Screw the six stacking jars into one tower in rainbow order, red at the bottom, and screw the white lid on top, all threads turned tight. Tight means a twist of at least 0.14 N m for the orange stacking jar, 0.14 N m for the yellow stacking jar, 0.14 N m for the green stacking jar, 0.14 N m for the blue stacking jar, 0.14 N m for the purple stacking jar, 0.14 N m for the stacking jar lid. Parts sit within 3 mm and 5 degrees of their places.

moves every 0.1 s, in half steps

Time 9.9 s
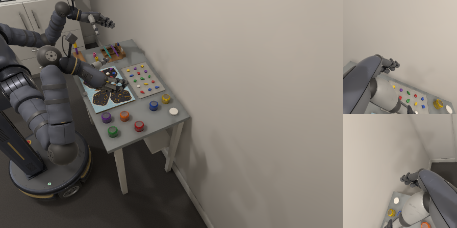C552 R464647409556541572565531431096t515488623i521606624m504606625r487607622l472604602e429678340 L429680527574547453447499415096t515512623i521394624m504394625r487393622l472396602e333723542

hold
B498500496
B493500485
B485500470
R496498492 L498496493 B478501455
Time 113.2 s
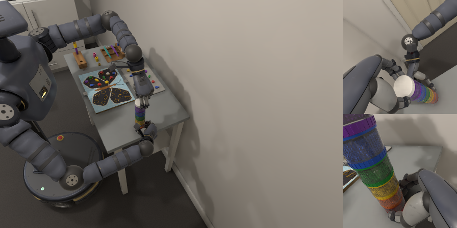C552 R489748416446565554570500571040t516516624i524573625m506570625r490543556l478542551e431717333 L487698418501600501458500591041t514483624i524426625m506427625r490457556l478459551e442660510

R505504509502454501500 L503510500500602503500
R504504511500456500500 L502510501500596503500e528560432
R501502508500466500500 L500510500500574500500e520534441
R499502507500480500500 L500510500500546500500e512514461
R499502504500490500500 L502508501502522501500e505504481
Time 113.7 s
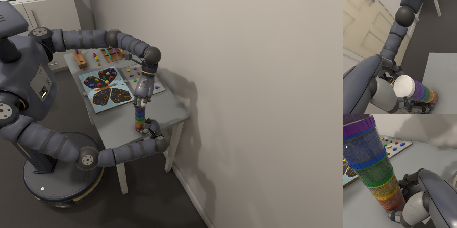C552 R489748417431564534544500590040t516516624i524573625m506570625r490543556l478542551e441710350 L487698417500600499528500596041t514483624i524426625m506427625r490457556l478459551e448673496

L502508501e504502493
hold
hold
L502506501500498500500t502475495i499513498m500512497
L502506501500496500500t500498500i500501500m500501500
L503504503502496501500t500501500i500499500m500499500
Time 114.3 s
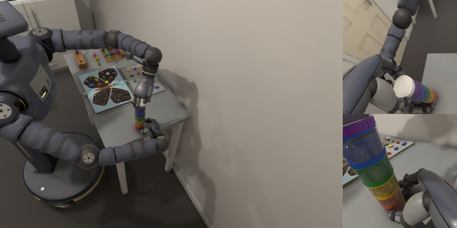C552 R489748417431564533543500590040t516516624i524573625m506570625r490543556l478542551e441710351 L487698417500600499529501596043t514484625i524426625m506426626r490457556l478459551e448673496

R500504503500502500500 L503502503503492500500t500502500i499497500m500497500
R500504500500512500500 L503502500501476498500t500503500i499496500m500497500
R498504496499522502500 L500500500500458500500t501506500i500493500m500493500r500501502l500501502
R495504493499534502500 L500500500500432500500t501508500i500491500m500492500r500501504
R495504491500544500500 L500500500500410500500t501504500i500495500l500502505e480474559
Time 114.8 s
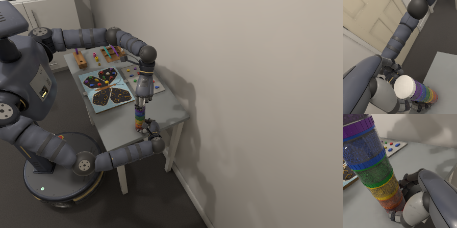C552 R489748417436564542555500583040t515516624i524573625m506570625r490543556l478542551e437714342 L487699418500600501498499600057t514491625i524418625m506419626r490458558l478459553e446673503

R493504489500548500500 L500500500498402499500r500501506l500501504
R492504491500546500500 L497498500498404499500t500499500
R494504492502546501500 L498500499500404500500t500499500r500501505l501500502
R494506492502548501500e454506436 L501500498500400500500t500499500r500500502l501500502e504470483
R491506492500548500500 L501500498500398500500r500500502
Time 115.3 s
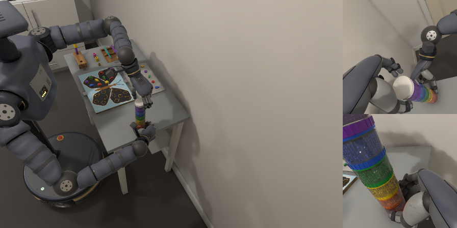C552 R489748416459565565585500553040t515516624i524573625m506570626r490543556l478542551e424718324 L487699418500600501420499560061t515492625i524416625m506416626r490460565l479461558e443663508

R488506493500550500500 L503500500498394499500l500500502
R487506494500550500500 L502500501500392500500e516464427
R487506497502548501500 L502500501500392500500
R486506501502548501500e457538493 L501500498500396500500e510466407
R486506501500548500500e441576521 L500502500502394501500e496436401
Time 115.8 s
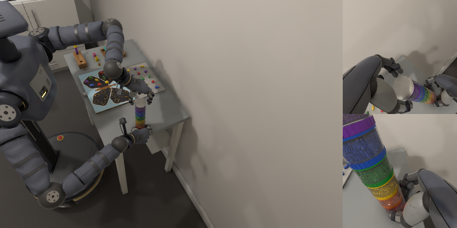C552 R488748415491565576599500511040t515516624i524573625m506570626r490543556l478542551e415720315 L487699418500600499405500467060t515491625i524416625m506416626r490460566l478461560e447655489

R486506501501552498500 L499500502502388501500e482416389
R487506500501556498500 L502498501502384501500e482450389
R489504501500556500500 L502498501500384500500e490496399
R493504502502548501500 L502500501500402500500e491504417
R495504503503534500500 L502502501500432500500e486492439
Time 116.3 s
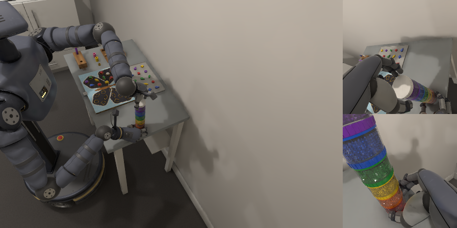C552 R486748415526565572594500465040t515516624i524573625m506570626r490543556l478542551e401740328 L487699418500600500478500402060t515491625i524416625m506416626r490460566l478461560e443645463

R496504502501520498500 L500498500500462500500
L498500499500484500500e494496485
hold
hold
hold
hold
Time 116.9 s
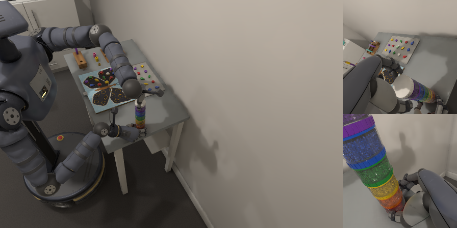C552 R486748415533564569590500457040t515517624i524573625m506570626r490543556l478542551e399743332 L487698418500600500496500400060t515491625i524416625m506416626r490460566l478461560e442644458

L502500501500502500500t500496500i500505500m500505500
L502500504
Lt500496500i500505500m500505500
L500500500500498500500t500496500i500505500m500505500
L500500500500500500500t500496500i500505500m500505500
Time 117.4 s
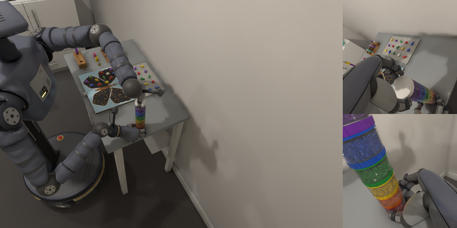C552 R486748415533564569590500457040t515517624i524573625m506570626r490543556l478542551e399743332 L487698418500600500496500400048t515486625i523423625m506423626r490460566l478461560e442644459

Lt500496500i500505500m500506500
Lt500501500i500505500m500502500
L501500498500498500500t500493499i500503500m500504499
L501502498500500500500t502476495i499509498m500510496r500500498l501500498
R499504502500498500500 L500502500500506500500t503461489i498516496m499517494r500500497
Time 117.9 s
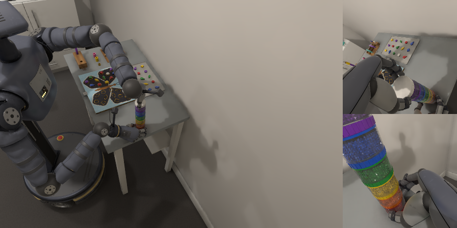C552 R486748415533564569590500457040t515517624i524573625m506570626r490543556l478542551e399743332 L487698418500600500495500400043t515484624i524426625m506426625r490460565l479461559e442644459

R502504501500490500500 L502502501500526500500t504458486i498520495m499520493l501500497e507504524
R504504501500478500500 L502502501500550500500t504458485i498522494m499522492r500500497e513510544
R507504501500464500500 L502504501500580500500i498523494r500500497l501500498e514504568
R510504500500452500500 L503504500500602500500l500500498e501476581
R510506500502448501500 L503504500499612502500r500500497l500500498e490464590
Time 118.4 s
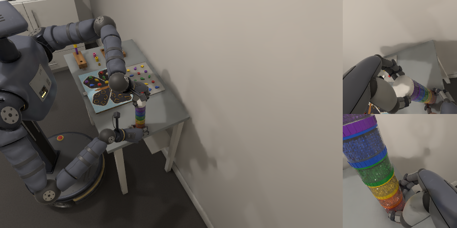C552 R486748415511565575599500486040t516516624i524573625m506570625r490543556l478542551e405734323 L487698418501600500434500425041t515482624i524426625m505426625r490460561l479460555e444642472

R510506500502448501500 L502504501500614503500
R512506502502450501500 L502504501502612501500r500499497l500499498
R512506502499452502500e548440485 L503504503500608500500
R512506502499452502500e539470509 L503504503499606502500
R510506503500452500500e534492528 L502504501499608502500t503458485r500499498l500499498
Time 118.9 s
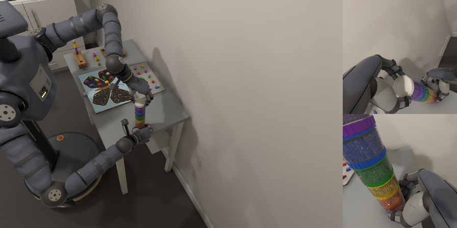C552 R488748415477565573595500530040t516516624i524573625m506570625r490543556l478542551e418718316 L486699418500600501402500518041t516482624i524426625m505426625r490459558l479459553e441643498

R509504505502454501500 L503504500499604502500
R508504506502456501500 L504504501499594502500
R506504508502458501500 L503504503499590502500r499499499
R505504507500458500500 L502504501499588502500
R505504507500460500500 L503504500499588502500
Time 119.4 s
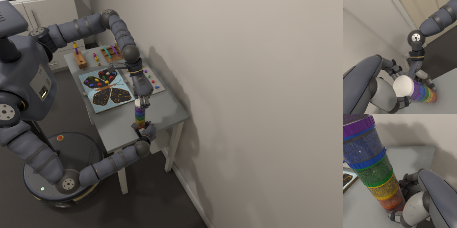C552 R489748416451565558576500564040t516516624i524573625m506570625r490543556l478542551e427718328 L486699418500600501450500587041t515482624i524426625m505426625r490458556l478459551e441656511

R504504508500458500500 L503504500500592500500e526590472
R504504508499454502500 L502504501500600500500e532604446
R504504508499456502500 L503504503500596503500
R501504508500466500500 L503504500500576503500
R498502506500478500500 L501504498500550500500t499458485m501520493r500499500
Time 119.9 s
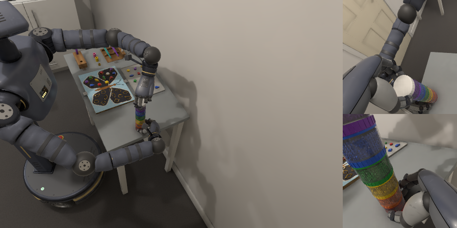C552 R490748417434564539551499586040t517516624i524573625m506570625r490543556l478542551e438713345 L487699418500600500526500597041t521483624i524426625m505428625r490458556l478459551e447673498

R497502503500488500500t500543485m500481493 L500502500500524500500
Lt494458484
Lt492457484
hold
Rt498527494i498486497m500489497 Lt496474494i499514497m501511497
R496502502499496502500t500505500i500497500m500498500 L500502500501498498500t499495500i500503500m500502500
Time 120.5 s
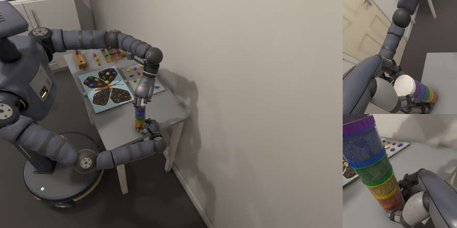C552 R490748417433565537549499587040t517516625i523573625m505570625r490543556l478542551e439712347 L487699418500600500530500595041t523483624i524425625m505428625r490457556l478459551e448673496

R497502503499494502500t500499500i500501500m500501500 L500502500501494498500t500501500i500499500m500499500
R499502502499492502500t500498500i500502500m500503500 L499502502500492500500t500502500i500498500m500498500
Rt500497499i500503500m500504500 L499502502500492500500t500503500i500496500m500497500
R499500502500496500500t500495499i500506500m500507500r500499501l500499501 L502500501500492500500t498506500i500494500m500494500r500501501l500501501
R504496498t499490499i500514499m500515500r500500503 L500492500502492501500t495512500i500486500m500485500r500500503l501502503
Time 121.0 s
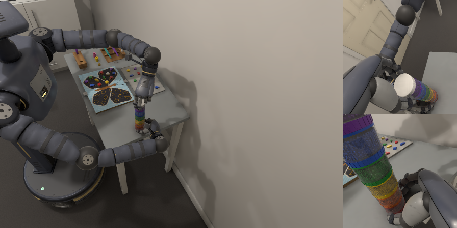C552 R489749418431564534544500590052t517510624i524579626m506576625r490543556l478541551e441711350 L487699418500600500523500597053t522489625i524419626m505422626r490458557l478459552e447673498

R514486493t498487500i500518500m501523500r500499505l501498505 L500476500500490500500t494517500i500481500m501480500r500501504l501502505
R525470479500506500500t498490500i500512500m501516500r500497505l501499504 L495462506500478500500t495512500i500487500r500503504l500500504
R534454458500522500500t499495500m501507500r500498506l501498504 L485450521500448500500t496506499r500502506l500500503
R537444440500540500500t500499500l501498503 L474448535501424498500e468456583
R526448431500556500500l501499503e451506377 L464454543501416498500l500500502
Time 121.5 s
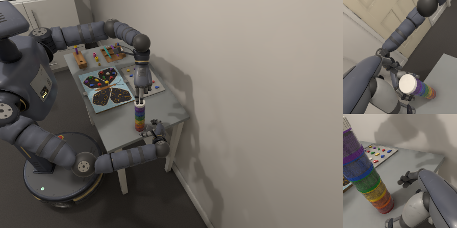C552 R498738408440564547562500578079t515499624i524593626m507594625r490540564l479538557e440708342 L484688424501600501479499598084t516503624i524404626m506404626r490460564l478460557e444667509

R517452429500566500500t500501500r500500502 L462462546500416500500r500500502
R509458432500562500500 L464470543497424500500l501500502
R506462443500550500500l500501501 L468476541497438500500l501500501
R506472461502528501500 L475482536499466502500
R505482475503510500500 L483488527l500501501
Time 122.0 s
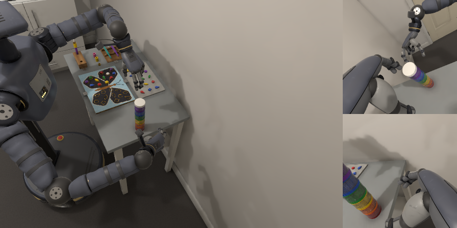C552 R501729394465564568589500546078t515500624i524593626m507593625r490540566l479539559e425707316 L475681434501600500434501575084t515503624i524404626m506404626r490460566l479460559e434658524

R505494488
R502500494500500500500 L497500503
R500500500 L498500499
hold
hold
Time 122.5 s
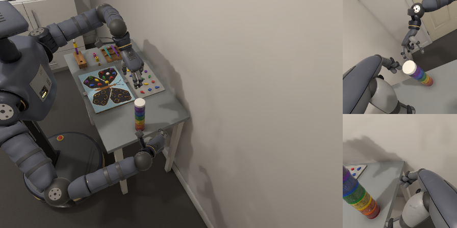C552 R501728393466564569589500545078t515500624i524593626m507593625r490540566l479539559e425707315 L475681435500600500434500575084t515503624i524404626m506404626r490460566l478461560e433657526

hold
hold
L498500499
hold
hold
hold
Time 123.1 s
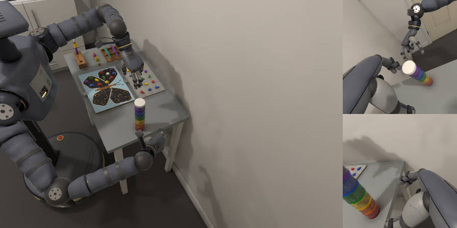C552 R501728393466564569589500545078t515500624i524593626m507593625r490540566l479539559e425707315 L474681435500600500434500575084t515503624i524404626m506404626r490460566l478461560e433657526

hold
hold
hold
hold
hold
